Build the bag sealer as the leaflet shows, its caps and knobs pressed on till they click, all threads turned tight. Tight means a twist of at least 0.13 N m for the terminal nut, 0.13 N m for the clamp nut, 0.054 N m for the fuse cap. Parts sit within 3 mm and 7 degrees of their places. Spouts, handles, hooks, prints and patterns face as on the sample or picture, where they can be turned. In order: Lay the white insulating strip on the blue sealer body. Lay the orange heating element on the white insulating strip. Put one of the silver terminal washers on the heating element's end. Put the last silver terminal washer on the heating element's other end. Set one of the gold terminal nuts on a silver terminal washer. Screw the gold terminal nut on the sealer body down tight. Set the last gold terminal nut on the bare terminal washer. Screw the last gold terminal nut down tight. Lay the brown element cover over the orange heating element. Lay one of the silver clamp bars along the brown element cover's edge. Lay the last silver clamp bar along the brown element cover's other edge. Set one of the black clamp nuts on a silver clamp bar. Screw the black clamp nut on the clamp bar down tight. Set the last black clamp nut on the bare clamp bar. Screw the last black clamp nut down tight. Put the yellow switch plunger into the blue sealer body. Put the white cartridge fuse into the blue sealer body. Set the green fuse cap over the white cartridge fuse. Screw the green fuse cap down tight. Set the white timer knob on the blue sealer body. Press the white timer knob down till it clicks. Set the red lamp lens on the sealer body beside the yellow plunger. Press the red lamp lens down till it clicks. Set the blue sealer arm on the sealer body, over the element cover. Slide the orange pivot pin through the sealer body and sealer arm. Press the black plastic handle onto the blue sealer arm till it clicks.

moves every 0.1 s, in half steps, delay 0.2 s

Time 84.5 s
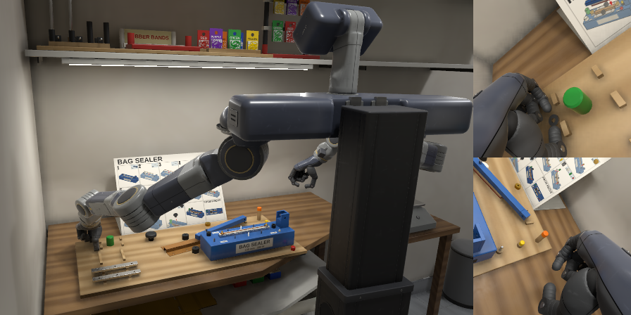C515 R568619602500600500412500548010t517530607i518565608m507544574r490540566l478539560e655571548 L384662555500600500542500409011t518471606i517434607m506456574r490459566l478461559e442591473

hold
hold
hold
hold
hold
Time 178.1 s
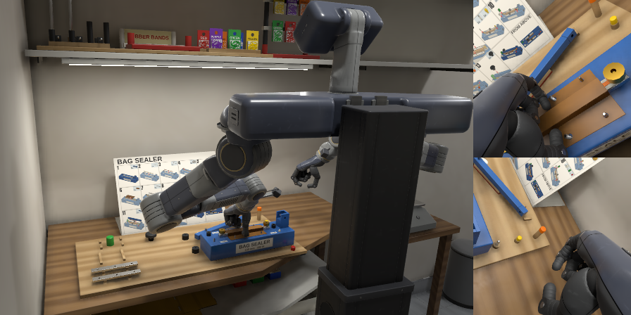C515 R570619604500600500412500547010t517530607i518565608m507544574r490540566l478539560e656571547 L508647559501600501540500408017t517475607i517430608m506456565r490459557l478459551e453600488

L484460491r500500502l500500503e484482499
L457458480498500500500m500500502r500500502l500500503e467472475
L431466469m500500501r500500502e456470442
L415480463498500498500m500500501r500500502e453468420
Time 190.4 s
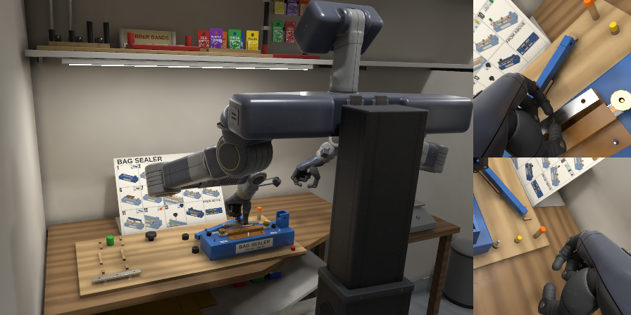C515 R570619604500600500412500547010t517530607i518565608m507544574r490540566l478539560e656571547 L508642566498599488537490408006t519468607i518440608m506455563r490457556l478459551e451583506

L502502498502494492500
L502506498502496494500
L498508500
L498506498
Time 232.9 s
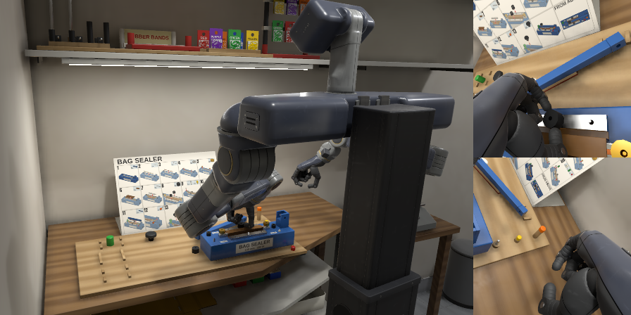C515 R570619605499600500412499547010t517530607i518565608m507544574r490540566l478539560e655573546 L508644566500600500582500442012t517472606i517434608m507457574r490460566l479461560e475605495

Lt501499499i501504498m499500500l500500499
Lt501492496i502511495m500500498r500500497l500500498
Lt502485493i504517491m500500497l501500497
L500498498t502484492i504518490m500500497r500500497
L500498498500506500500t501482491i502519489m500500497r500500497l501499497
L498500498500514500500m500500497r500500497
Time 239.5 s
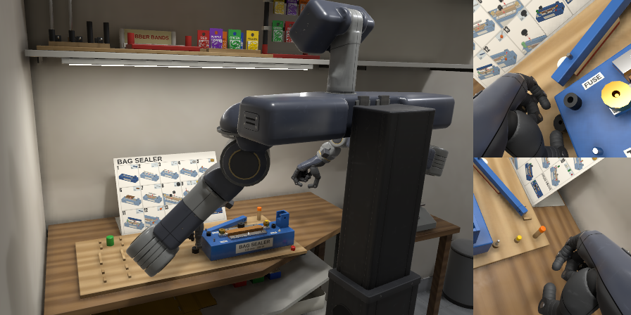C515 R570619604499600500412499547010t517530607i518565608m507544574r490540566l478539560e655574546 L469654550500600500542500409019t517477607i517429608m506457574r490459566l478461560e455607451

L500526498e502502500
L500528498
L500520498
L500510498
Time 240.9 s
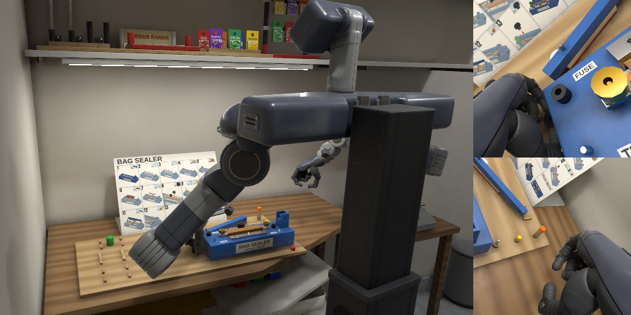C515 R570619604499600500412499547010t517530607i518565608m507544574r490540566l478539560e655574546 L469660550500600500542500409012t517472607i517435608m506457574r490459566l478461560e456608450

Lt501496497i501504497m500500497r500500497l501500497
Lt501493497i501506497
Lm500500497r500500497l501500497
Lt500493498i501508497m500500497r500500497l501500497
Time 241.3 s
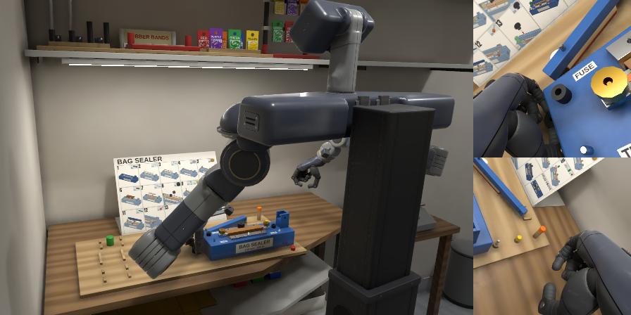C515 R570619604499600500412499547010t517530607i518565608m507544574r490540566l478539560e655574546 L469660550500600500542500409011t517472606i518437607m506457573r490459565l479461559e456608450

L500496498m500500497
L500484498502504502500m500500497r500500497l500500498
L500466498502510502500t501493497m500500497r500500497l500500498
L500446496500518500500
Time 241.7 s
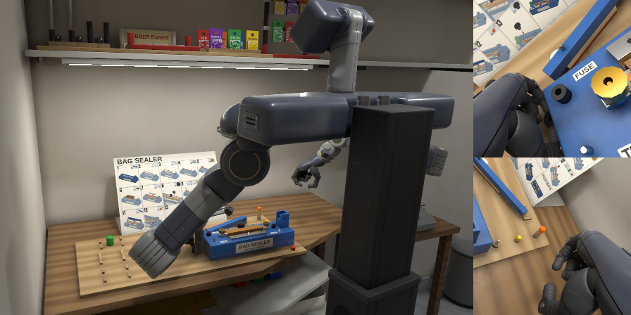C515 R570619604499600500412499547010t517530607i518565608m507544574r490540566l478539560e655574546 L469660550500600500542500409009t517471606i518437607m506457569r491460561l480461555e456608450

L500424498500526498500m500500497r499499497l500499498e454452504
L514420499500530500500
L544432502500532500500
L570452505500534500500m500499498r500499499l500499499
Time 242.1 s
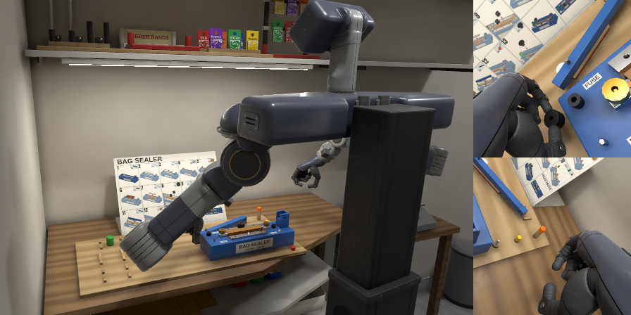C515 R570619604499600500412499547010t517530607i518565608m507544574r490540566l478539560e655574546 L469648550500600501529501404009t517470606i518437608m506457566r490459558l479461553e450602450

L584472505498534500500
L590484505500534498500e496488546
L592494505500534498500m500499499r500499499l500499499e500490548
L590500505500532500500e506496550
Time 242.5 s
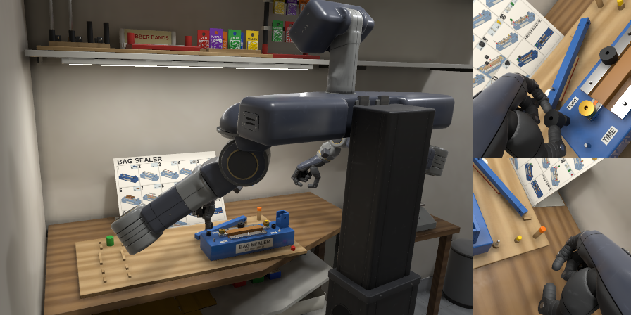C515 R570619604499600500412499547010t517530607i518565608m507544574r490540566l478539560e655574546 L483637551500600500504500400009t517470606i518437608m506456563r490458557l478459551e446597457

L582504505500530500500e510498548
L572506503500526498500e510500540
L558508502500520498500e511500534
L544510502500516500500
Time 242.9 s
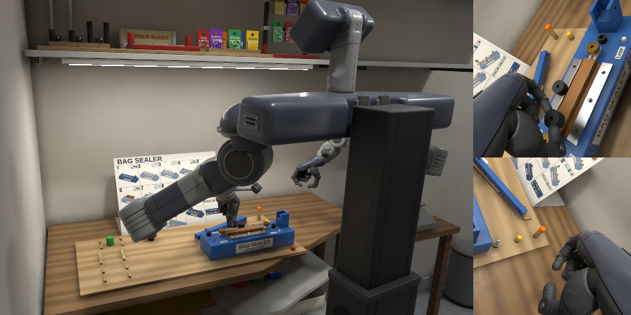C515 R570619604499600500412499547010t517530607i518565608m507544574r490540566l478539560e655573546 L503637553500600500479500402010t517470606i518437608m506455562r490458556l478458550e446595468

L528510499502512500500
L516508497502506498500
hold
L500500498500502500500
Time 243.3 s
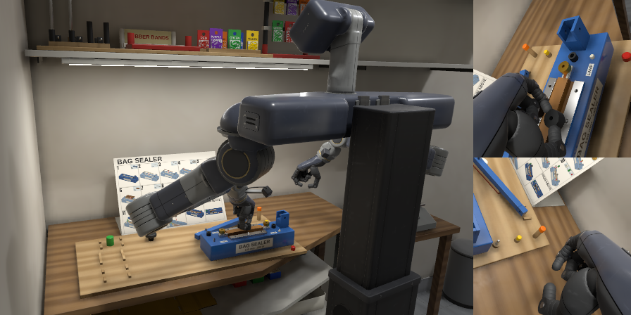C515 R570619605499600500412499547010t517530607i518565608m507544574r490540566l478539560e655574546 L513639554500600500466500406010t517470606i518437608m506455562r490457556l478458550e449595473

hold
hold
L498504498
L498508498
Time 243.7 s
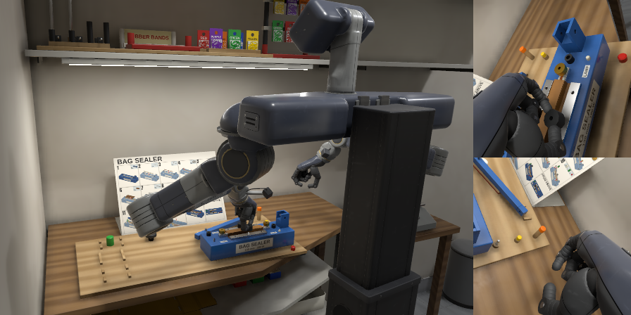C515 R570619604499600500412499547010t517530607i518565608m507544574r490540566l478539560e655574546 L514640554500600500465500406010t517470606i518437608m506455562r490457556l478458550e449596474

L498506498
hold
hold
L500500496
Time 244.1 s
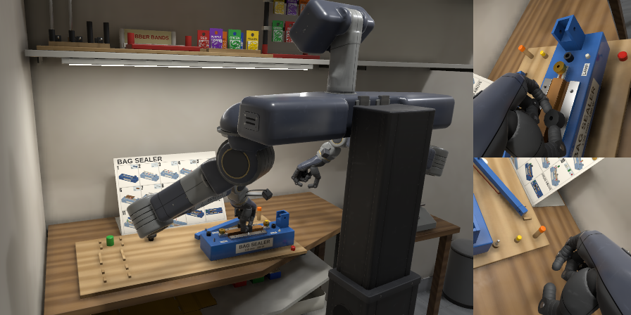C515 R570619604499600500412499547010t517530607i518565608m507544574r490540566l478539560e655574546 L513641554500600500465500406010t517470606i518437608m506455562r490457556l478458550e449596473

L500502496
L500504496
L500506498
L500506498
L500504498
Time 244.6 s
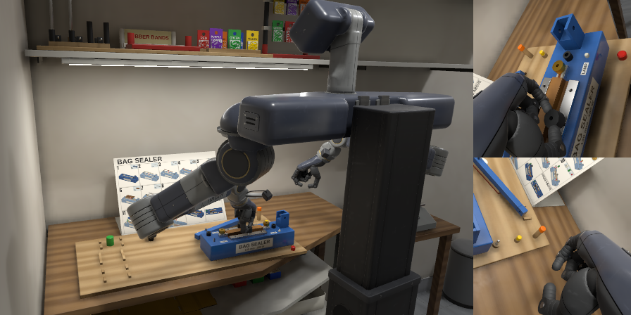C515 R570619604499600500412499547010t517530607i518565608m507544574r490540566l478539560e655574546 L514642554500600500465500406010t517470606i518437608m506455562r490457556l478458550e449596473

hold
hold
L500500498
hold
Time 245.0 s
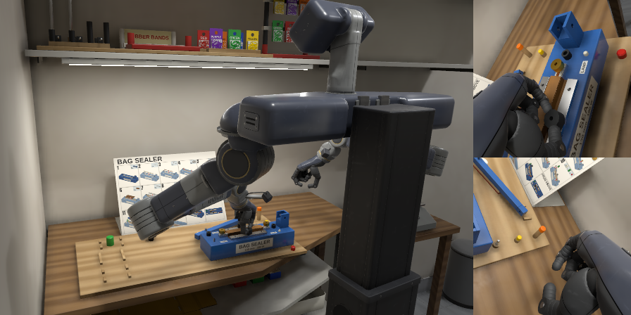C515 R570619604499600500412499547010t517530607i518565608m507544574r490540566l478539560e655574546 L514643554500600500465500406010t517470606i518437608m506455562r490457556l478458550e450597473

Lt501495498i501507498
Lt500498499i500502499
Lt500501500i500499500
Lt500502500i500498500
Lt500504501i500497500
Lt500504500i500497500
hold
Li500498500m500501505r500502503l500501501
Lm500501506r500502506l501502505
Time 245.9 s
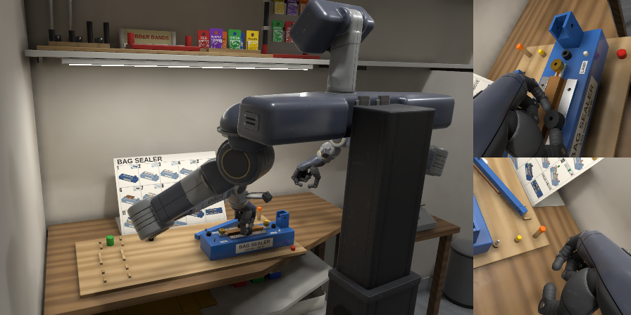C515 R570619605499600500412499547010t517530607i518565608m507544574r490540566l478539560e655574546 L514643554500600500465500406016t517475607i518433608m506455562r490457556l478458550e450597473

Lt500499500m500500506r500501505l500502504
Lm500500506r500500503l501501506
Lm500500505r500500502
Lm500501505r500500502l501500504
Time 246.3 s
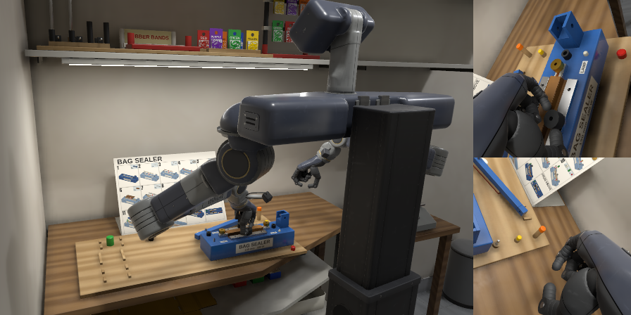C515 R570619604499600500412499547010t517530607i518565608m507544574r490540566l478539560e655574546 L514643554500600500465500406017t517475607i518431608m506456568r490459561l478460555e450597473

Lr500500502l500500502
Lr500500502
L496498498r500500502l500500501
L486500501r500500502
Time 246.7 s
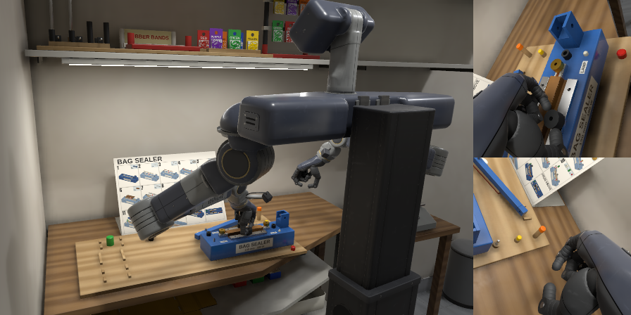C515 R570619605499600500412499547010t517530607i518565608m507544574r490540566l478539560e655574546 L514643554500600500465500406016t517475607i518431608m506457574r490459563l479461559e450597473

L476502503
L476502491
L487500479
L511500482
